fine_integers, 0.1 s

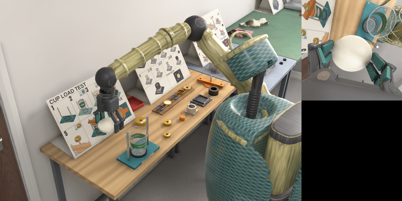R 514 344 208, 0 1 -100, -99 -16 0, 99. Camera -505 1040 1139, 61 -56 -55, -68 -73 -1
51408,34398,20798,-23860,20267,111,9891

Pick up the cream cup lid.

49351,29668,21870,-23935,20348,148,8897
